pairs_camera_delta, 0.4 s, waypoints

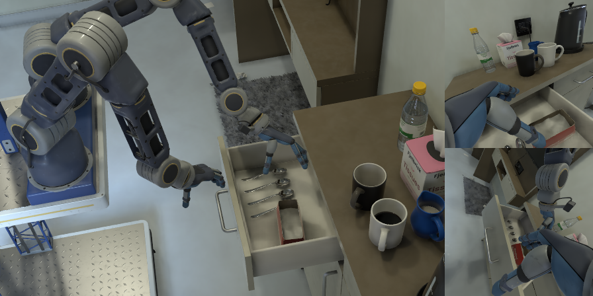R -53 108 1496, 9 69 72, 72 -54 43, 81, tips 13 -10 103, 18 89 104, 3 90 105, -11 90 102. L 161 51 1558, 14 98 15, -99 14 0, 81, tips 13 10 103, 18 -88 105, 3 -90 105, -11 -90 103. Camera 1368, -9 -69 -71

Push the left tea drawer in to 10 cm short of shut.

R: position x=-3 y=+13 z=+38 rotation rx=-0.6 ry=-4.4 rz=-4.6 | L: position x=-8 y=-40 z=+15 rotation rx=-0.1 ry=+0.0 rz=+0.2 thumb thumb_x=+0 thumb_y=+0 thumb_z=+0 index index_x=+0 index_y=-1 index_z=+0 middle middle_x=+0 middle_y=+0 middle_z=+0 ring ring_x=+0 ring_y=+1 ring_z=+0
